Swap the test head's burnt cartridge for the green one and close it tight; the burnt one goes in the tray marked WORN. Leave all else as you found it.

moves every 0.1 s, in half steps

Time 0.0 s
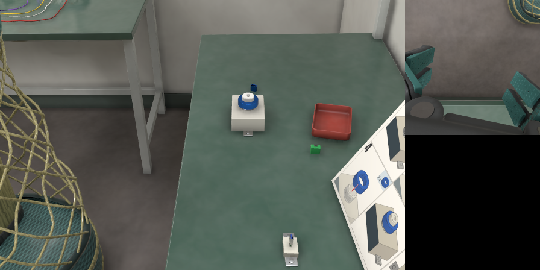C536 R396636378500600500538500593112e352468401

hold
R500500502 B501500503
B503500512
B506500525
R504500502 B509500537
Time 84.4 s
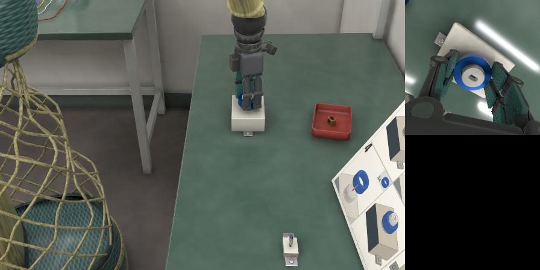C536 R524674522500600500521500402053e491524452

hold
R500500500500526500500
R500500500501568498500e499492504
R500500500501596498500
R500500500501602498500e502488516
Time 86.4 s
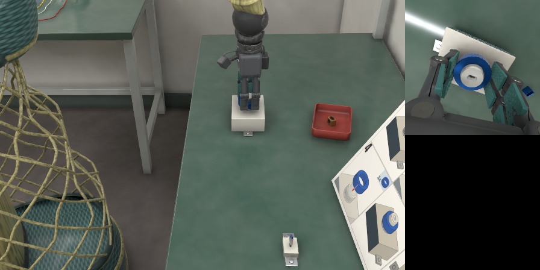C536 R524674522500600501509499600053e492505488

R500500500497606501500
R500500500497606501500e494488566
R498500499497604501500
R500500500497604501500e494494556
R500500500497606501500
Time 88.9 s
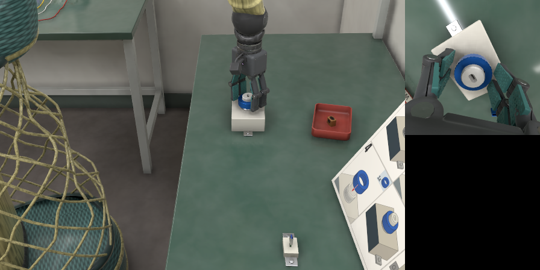C536 R524674522500600500430500571065e493510474

R499500502500392500500
R500500500499394502500e499528451
R500500500499394502500
R500500500500396500500e496524459
R499498502500398500500
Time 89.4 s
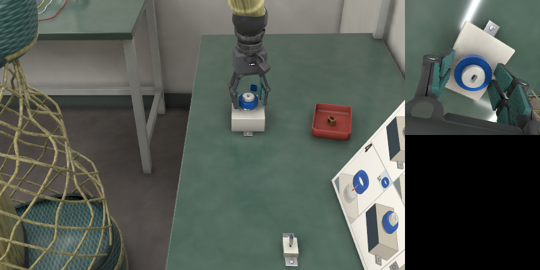C536 R524674522500600500402500478065e492517461

R497498501500396500500e497520469
R499500502499396502500
R499502502499398502500e498520474
R500500500500400500500e495530461
R499498502502402501500e494526462
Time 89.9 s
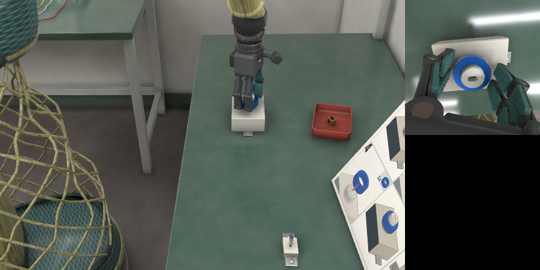C536 R524674522500600500464500407065e491523453

R498500499501400503500e497518476
R499500502500416500500
R501498503500456500500
R499498502500488500500
hold
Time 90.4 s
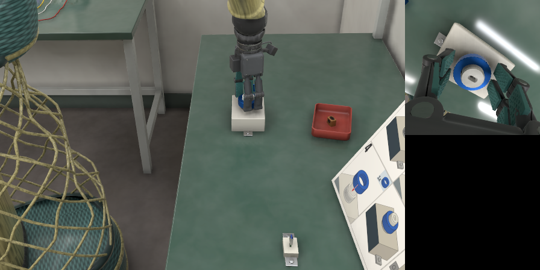C536 R524674522500600500521500402065e491526450

R500500500500500500478
hold
hold
hold
R498500499500518500500e502484516
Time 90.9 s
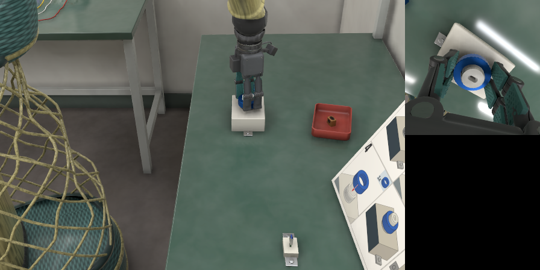C536 R524674522500600500521500402054e491526450

R498500499500558500500e505468539
R500500500498590499500
R500500500498602499500e503476531
R500500500499604497500
R498500499499604497500e503478531
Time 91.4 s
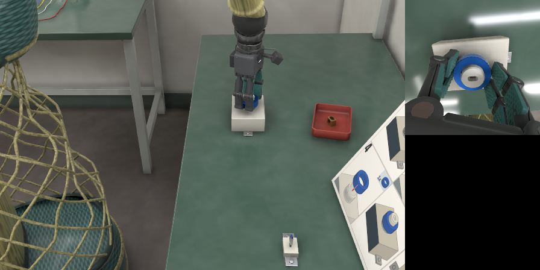C536 R524674522500600500446500416054e492519459

R500500500498604499500
R500500500500606500500
R500500500499608497500e502474544
R500500500499608497500
R500500500499610497500
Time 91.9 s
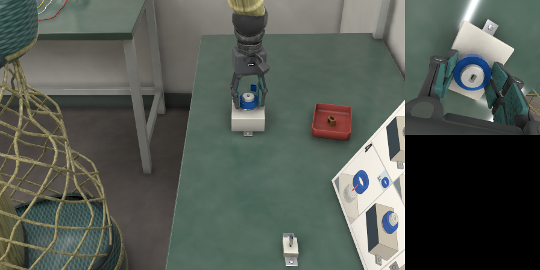C536 R524674522499600500400499490054e493513469

R500500500499610497500
R500500500499608497500
R500500500498608499500e498472571
R500500500498608499500
R501500498498608499500
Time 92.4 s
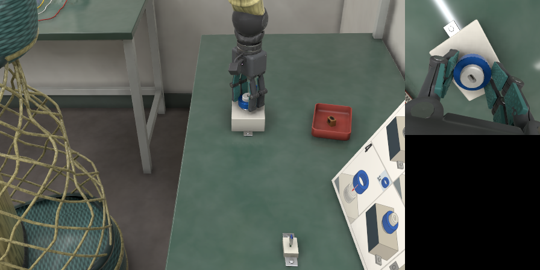C536 R524674522500600501450499586054e493506486

R501500498498608499500e496482572
R501500498498608499500
R501498498498604499500
R501498498497584501500
R501498498497562501500
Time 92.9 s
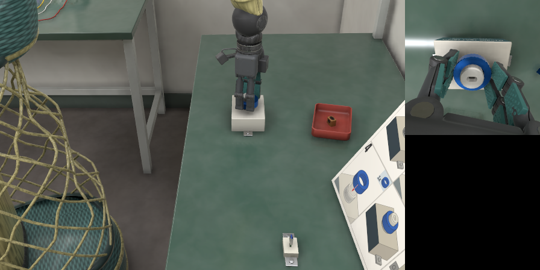C536 R524675522500600501541499591054e491502501

R501498498497546501500
R501498498497534501500
R501498498497528501500
R501498498497522501500
R501498498497520501500e498498511
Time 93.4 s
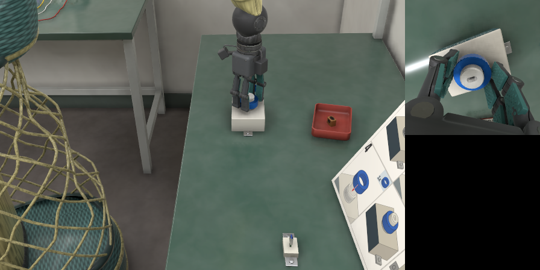C536 R524675522500600501569499573054e491502506

R501498498497520501500
R499498497497516501500
R501498498497510501500
R500498500497508501500
R500498500497508501500
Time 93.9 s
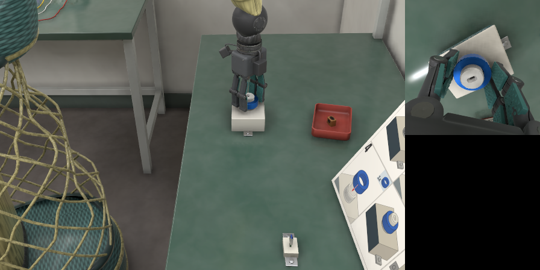C536 R524675522500600501577499563054e491502507

R499498497497508501500
R499498497497508501500
R499498497497508501500
R500498500497508501500
R500498500497508501500
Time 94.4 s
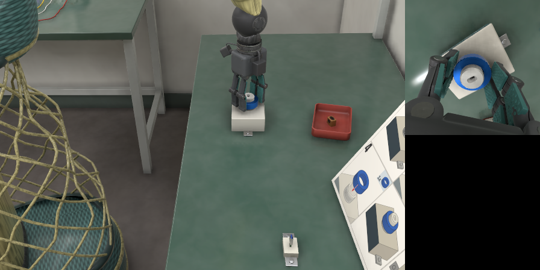C536 R524675522500600500581500558054e490501508

R498498499499508502500
R498498499500508500500
R498498499500508500500
R498498499499508502500
R499498502500500500500
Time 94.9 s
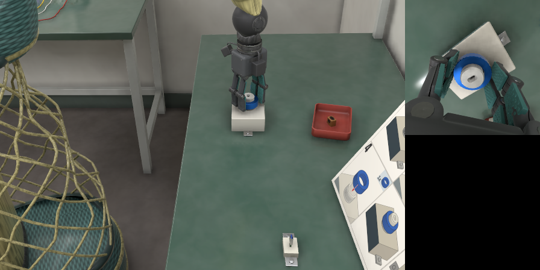C536 R524675522500600500585500553053e490501509

hold
hold
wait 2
R500500500500498500515
hold
hold
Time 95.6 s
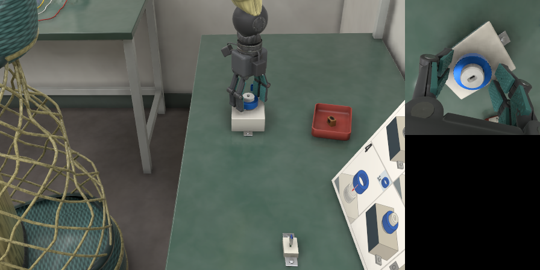C536 R524675522500600500584500554068e490501509

hold
R497498501
R497482501
R500464500500500500522
R499442502
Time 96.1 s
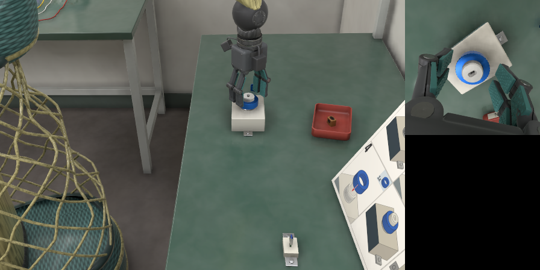C536 R524669522500600500584500554078e489498508

R496428499
R487422501
R477426502
R473438501
R472450503
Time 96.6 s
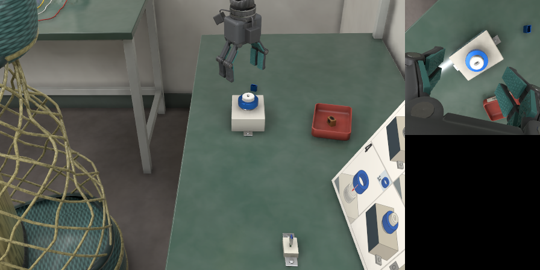C536 R519650522500600501584499554090e479481506

R474460502e472462498
R477470502497500501500e478472497
R487482501e487484498
Re496494499
hold
